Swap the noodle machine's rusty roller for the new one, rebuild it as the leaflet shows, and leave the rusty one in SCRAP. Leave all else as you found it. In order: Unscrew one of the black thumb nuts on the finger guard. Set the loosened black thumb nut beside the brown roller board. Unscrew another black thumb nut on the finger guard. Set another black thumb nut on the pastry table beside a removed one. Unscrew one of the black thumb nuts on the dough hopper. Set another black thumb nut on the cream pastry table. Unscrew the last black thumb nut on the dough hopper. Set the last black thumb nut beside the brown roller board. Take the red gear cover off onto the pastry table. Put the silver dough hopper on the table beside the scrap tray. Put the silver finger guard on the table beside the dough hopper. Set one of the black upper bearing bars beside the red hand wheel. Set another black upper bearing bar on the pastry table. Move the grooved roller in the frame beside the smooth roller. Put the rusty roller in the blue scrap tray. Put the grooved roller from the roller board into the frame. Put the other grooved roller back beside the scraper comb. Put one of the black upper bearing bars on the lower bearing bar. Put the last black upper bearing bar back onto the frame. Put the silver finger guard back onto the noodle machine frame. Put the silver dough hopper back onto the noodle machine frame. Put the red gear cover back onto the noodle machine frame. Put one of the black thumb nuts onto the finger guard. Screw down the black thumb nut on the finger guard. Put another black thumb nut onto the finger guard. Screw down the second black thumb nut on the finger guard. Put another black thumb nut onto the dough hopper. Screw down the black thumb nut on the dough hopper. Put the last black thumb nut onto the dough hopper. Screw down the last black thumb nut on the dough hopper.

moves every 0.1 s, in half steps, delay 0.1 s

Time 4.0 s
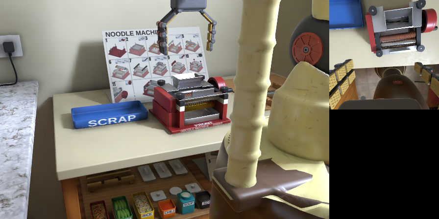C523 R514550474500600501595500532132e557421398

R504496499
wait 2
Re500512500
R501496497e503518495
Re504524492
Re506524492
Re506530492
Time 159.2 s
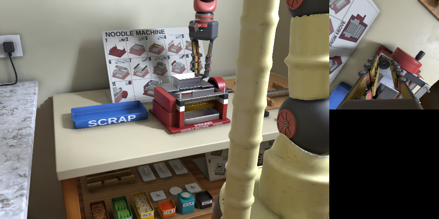C523 R532577522499600500595500469026e556467428

R503496501502426499500
R501498497500476500500
R501498496500540500500
R501496497500590500500
R504496499500618500500
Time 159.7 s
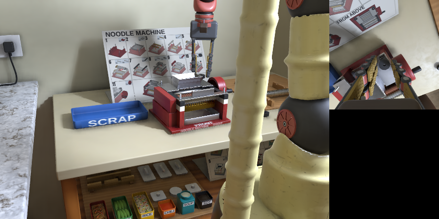C523 R532577522500600500598500483034e556467428

R502496499500622500500
R501498497499622498500
R501498497499622498500
R501498497501622497500
R502496499502622499500
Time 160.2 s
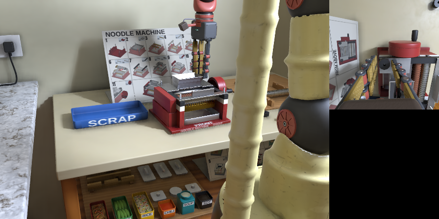C523 R532577522500600500534500406034e556467428

R501496497500622500500
R503496497500622500487
R502498499499622498500
R502496499499614498500
R501498497500574500500
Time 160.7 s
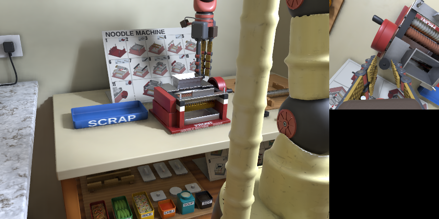C523 R532577522500600500435500424034e556467428

R501496497502524499500
R501496497500458500500
R504496499500408500500
R504496499501382502500
R504496499501378502500
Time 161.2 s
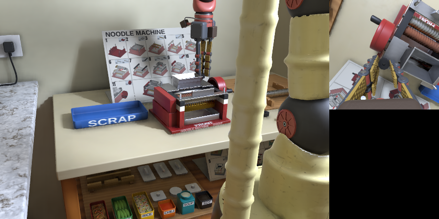C523 R532577522500600500458500409026e556467428

R502496499501378502500
R502496499501378502500
R502496499501378502500
R503496501501378502500
R502494499500380500500
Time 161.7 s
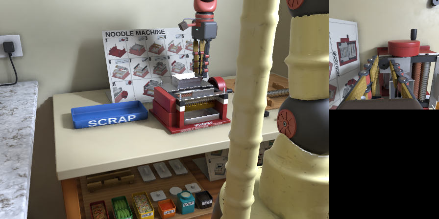C523 R532577522500600500559500419026e556467428

R502494499500380500500
R502494499501378502500
R502494499501386502500
R502494499501424502500
hold
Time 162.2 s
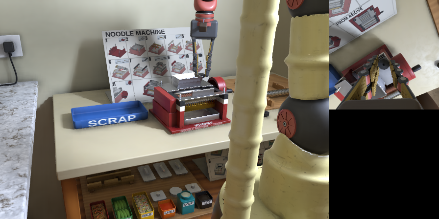C523 R532576522500600500600500496026e556467428

R502498499500494500500
hold
hold
R502480499
R504466501
R524462511
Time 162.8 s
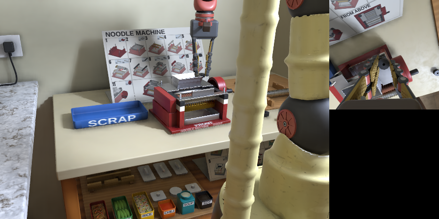C523 R532575522500600500600500502026e556466427

R547476523500498500500
R573498538500494500500
R588516548500488500500
R593534549500486500500
R589548546500486500500
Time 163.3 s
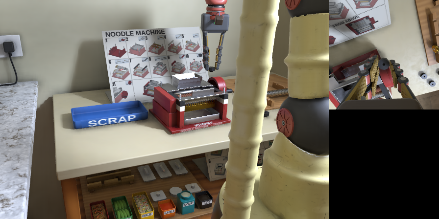C523 R545572529499600500600501506026e560468431

R577564539502486499500
R564578532502486499500
R547588523502488499500
R532590515502490499500
R516574505
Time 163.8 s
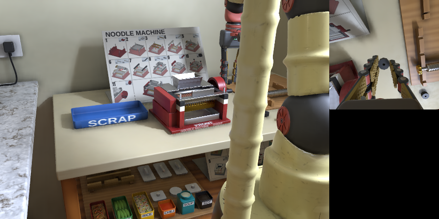C523 R563589539499600499598501518026e567476444

R506552500503496497500
R499524496
hold
hold
R499496498
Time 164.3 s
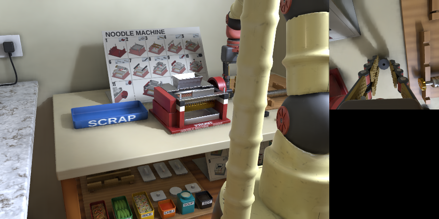C523 R565602540500600500598500521026e567480448

hold
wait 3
R497496497
hold
hold
R501496497
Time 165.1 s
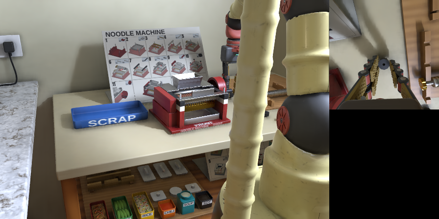C523 R565602540500600500598500521026e567480448

hold
R501498497
R499502498
R499506498
R499508498
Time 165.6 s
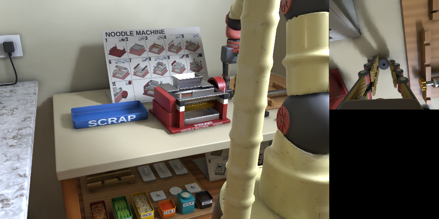C523 R565602540500600500598500521026e567480448

R499508498501500502500
R499508498
R499506498
R499506496
R499496498
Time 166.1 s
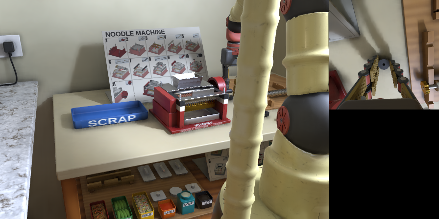C523 R565604540499600500598501521026e567481449

hold
hold
hold
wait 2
R501496496500500500514
R499496496500500500509
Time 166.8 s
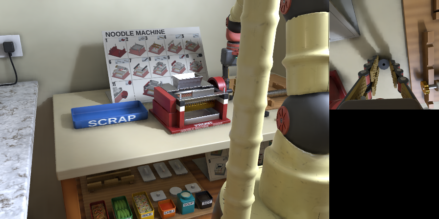C523 R565604540499600500598501521026e567481449

hold
hold
hold
hold
R501498497
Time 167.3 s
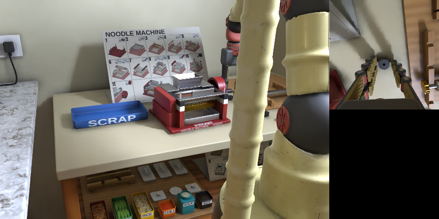C523 R565604540499600500598501521035e567481449

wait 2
R499496498
hold
R499496498500500500497
R499486498500500500497
R499468498500500500497
R499442498
R499424498
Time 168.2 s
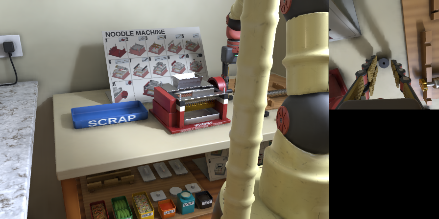C523 R565601540499600500598501521032e567481448

R496408493501498497500
R488400487500496494500
R469400474500496494500
R449414457501494491500
R434430443501494491500
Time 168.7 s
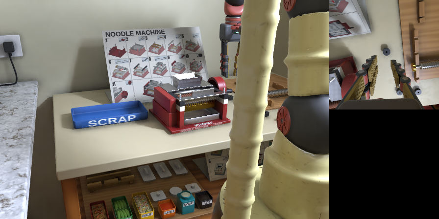C523 R560577535503600501597496524032e564470436

R425440433501494491500
R420452430501494491500
R417462429501492491500
R417470427501492491500
R417474427501492491500
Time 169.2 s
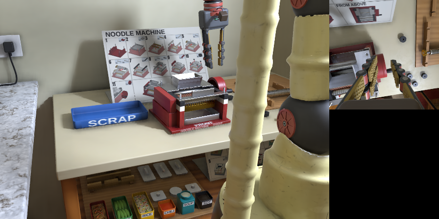C523 R542567521511599504595488529032e558464423

R416478425501494491500
R416484425502494493500
R417492427502494493500
R416498425500492494500
R417504427500494494500
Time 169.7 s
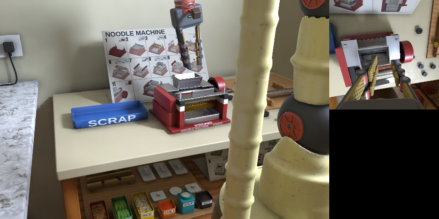C523 R520563503518598508592480534032e553460410

R419514427502494493500
R424528431502494493500
R432544437
R451550456500498500500
R473548475
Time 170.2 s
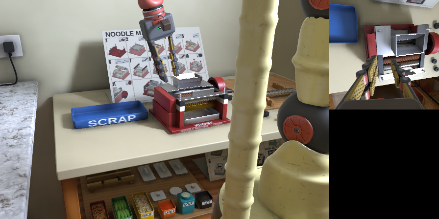C523 R499571485524597511589474538032e545461406

R493532490
R501514496
hold
hold
hold
hold
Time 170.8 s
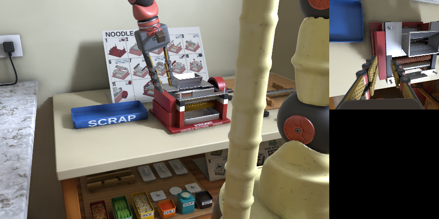C523 R498576484523597510589475538032e544462407

R504498501
R506498500
hold
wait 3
R502502499
R499506498499500498500
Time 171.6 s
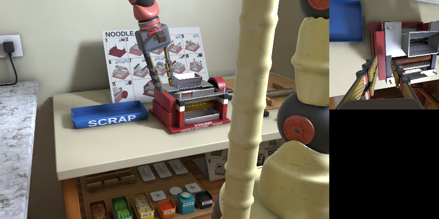C523 R498576484523597510589475538032e544462407

R499508498
R499508498
R503508497
R503508497
R504506499
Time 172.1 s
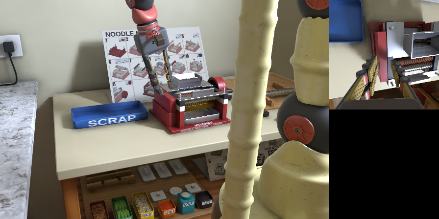C523 R498579484524597510589474538032e542463408

R502506499
R502508499
R502508499
R502506499
R504506499
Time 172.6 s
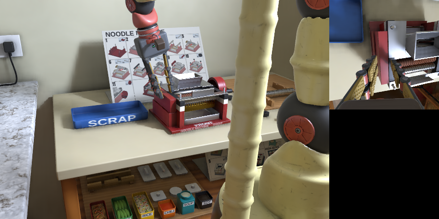C523 R498581484524597510589474538032e542463409

hold
hold
hold
R502496499
hold
hold
